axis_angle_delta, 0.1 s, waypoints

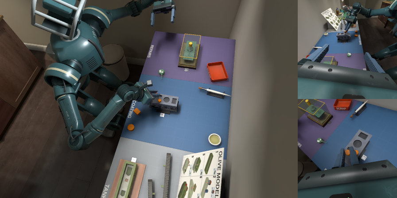R 503 -144 933, 49 51 -71, 72 -70 -1, 16. L 450 246 1048, 11 -93 -34, -95 0 -32, 110. Base. Camera 690 -667 1849, -20 46 -87, 96 25 -9

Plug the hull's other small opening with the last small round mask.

right position: 1.4 1.0 -0.6; rotation: 0.01 1.00 0.01 4.3; gripper: 1.4
left position: 0.0 0.0 0.0
base: 0.1 0.0 0.0
